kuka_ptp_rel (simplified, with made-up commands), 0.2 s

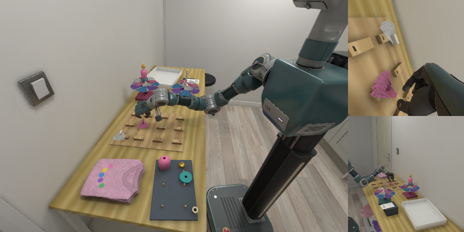R joints 26 27 -15 94 -1 -80 2, 612 -324 68, 1 -50 -87, 100 1 0, 9, tips 15 30 125, 16 64 125, 7 44 75, -10 40 66, -21 39 59. Torso joints 706. Base. Camera 526 435 634, -10 -79 -60, -99 11 2

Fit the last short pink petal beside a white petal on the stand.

PTP_REL {A1 -0.07, A2 -0.08, A3 -0.05, A4 -0.70, A5 -0.11, A6 0.73, A7 0.08}
GRIP(8.6)
